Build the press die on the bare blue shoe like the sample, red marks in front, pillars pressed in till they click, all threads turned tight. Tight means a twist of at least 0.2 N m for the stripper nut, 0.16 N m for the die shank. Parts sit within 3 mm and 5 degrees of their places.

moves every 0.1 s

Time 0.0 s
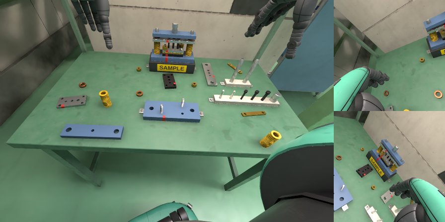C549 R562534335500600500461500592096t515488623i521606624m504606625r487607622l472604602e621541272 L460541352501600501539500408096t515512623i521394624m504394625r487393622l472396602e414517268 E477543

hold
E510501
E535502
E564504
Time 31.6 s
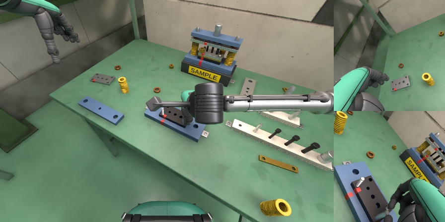C552 R515596318500600503501497600005t517532606i518558608m506545562r490543556l478542550e601545284 L429549345500600500500500400096t515512623i521394624m504394625r487393622l472396602e378529258 E500544

R500493496t501500500m500499506r500498506l501498505
R500500491m500500506r500499504l500498504
R500503489m500500506r500497504l500500504
R500503490m500500505r500498504l500499504
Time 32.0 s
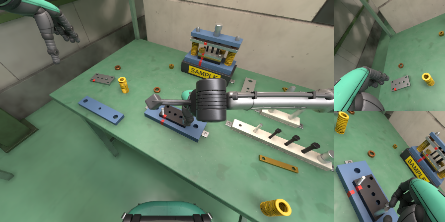C552 R515594315500600500501500600008t518531606i518563608m506544569r490541561l478540555e601544284 L429549345500600500500500400096t515512623i521394624m504394625r487393622l472396602e378529258 E500544

R500502494m500500502l501499504
Rm500500502
Rr500500502
Rl500500501
Rm500500501r500501501
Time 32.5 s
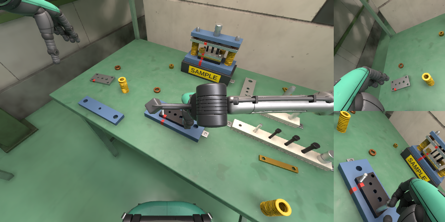C552 R515594313500600500501500600007t518531606i518563608m507544573r490539565l479539559e601545283 L429549345500600500500500400096t515512623i521394624m504394625r487393622l472396602e378529258 E500544

R500502499r500501501
R500505499
R500507500
R500507500
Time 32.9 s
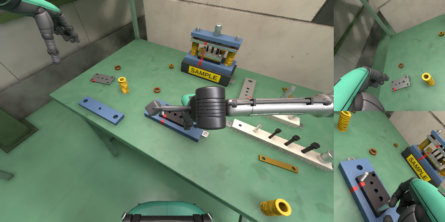C552 R515596314500600501501499600007t518531606i518562607m507544574r490540566l478539560e601546283 L429549345500600500500500400096t515512623i521394624m504394625r487393622l472396602e378529258 E500544

R500508499
R500510499
R501512499
R502513499t499500500i499503504
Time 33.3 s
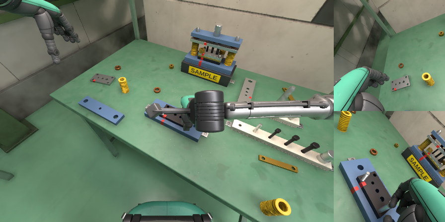C552 R514598314499600502501498600006t518531606i519559604m507544574r490540566l478539560e601547283 L429549345500600500500500400096t515512623i521394624m504394625r487393622l472396602e378529259 E500544

R502513499i499505506
R502513499i498506507
R502515498498500499500i498507508
R502516498i497508509
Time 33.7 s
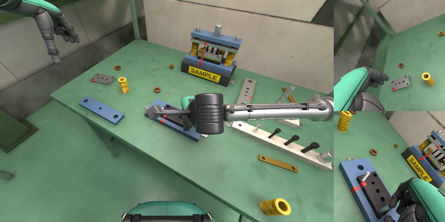C552 R514598315499600503500497600005t517531606i519559603m507544574r490540566l479539560e601547283 L429549345500600500500500400096t515512623i521394624m504394625r487393622l472396602e378529259 E500544

R502516498498501499500i497509509
R502516498498501499500i497511510
R502516498498500499500i497511510
R503516498i497511510
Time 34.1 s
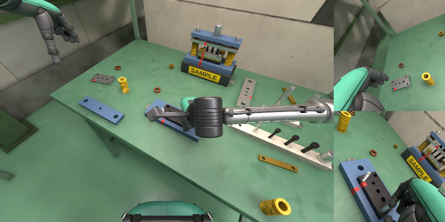C552 R514599315498600506501495600006t517531606i518560605m507544574r490540566l478539560e601548283 L429549345500600500500500400096t515512623i521394624m504394625r487393622l472396602e378529259 E500544

R503515498497500499500i497511510
hold
Ri497511509
hold
R502516499
R502517499
R503517499497500499500
